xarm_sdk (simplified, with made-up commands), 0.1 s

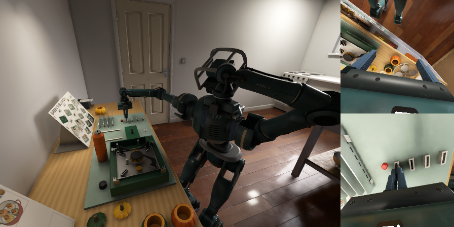R 276 -661 61, 0 0 -100, -93 38 0, 4. L 309 171 327, 0 0 -100, 0 100 0, 110. Base. Camera 777 419 618, -62 -67 -42, -74 67 2
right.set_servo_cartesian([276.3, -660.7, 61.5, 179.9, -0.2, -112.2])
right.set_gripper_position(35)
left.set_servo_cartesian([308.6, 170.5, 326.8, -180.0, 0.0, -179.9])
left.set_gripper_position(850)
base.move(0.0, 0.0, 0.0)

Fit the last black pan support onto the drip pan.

right.set_servo_cartesian([278.4, -656.4, 79.4, 179.9, -0.3, -111.1])
right.set_gripper_position(4)
left.set_servo_cartesian([308.6, 170.8, 326.8, -179.9, 0.0, -179.9])
